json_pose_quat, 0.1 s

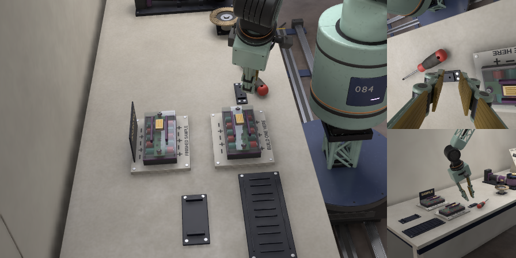R 335 -412 99, -41 1 -91, 86 -34 -39, 31. Camera 1418 -556 933, -74 -1 -68, 4 100 -6
{"arm": {"position": [0.335, -0.412, 0.099], "rotation": [0.125, -0.801, -0.560, 0.169], "gripper": 0.031}}

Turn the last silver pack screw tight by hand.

{"arm": {"position": [0.324, -0.404, 0.095], "rotation": [0.184, -0.675, -0.690, 0.186]}}
